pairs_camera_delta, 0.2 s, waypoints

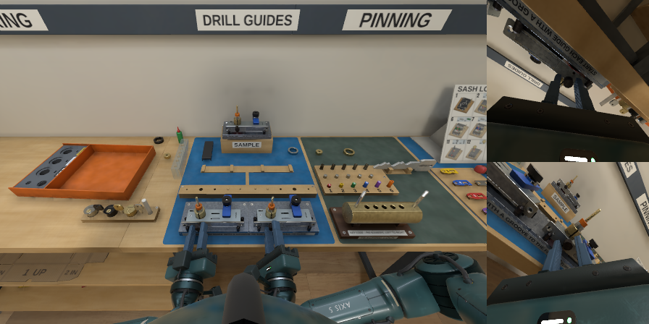R 78 181 545, -1 -66 75, 47 -67 -57, 26. L -122 182 544, 0 -66 75, -89 34 30, 26. Base. Head 0 41. Camera 546, 0 -75 -66

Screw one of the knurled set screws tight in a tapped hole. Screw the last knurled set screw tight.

R: position x=+0 y=+0 z=+0 rotation rx=+0.0 ry=+4.0 rz=-4.5 grip=-18 | L: position x=-1 y=+0 z=+0 rotation rx=+0.0 ry=+4.0 rz=-4.5 grip=-18 | base forward=+0 left=+0 turn_left=+0.0 | head pan=-0.1 tilt=-0.2
